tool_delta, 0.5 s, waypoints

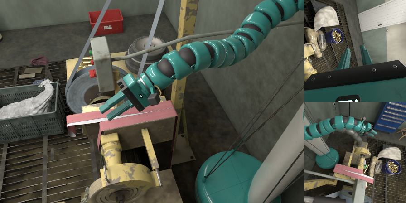R -118 557 474, -81 42 -41, -41 -90 -11, 29. Camera 1755, 1 73 68, 100 -2 0

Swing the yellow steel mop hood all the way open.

R490387552500500500500
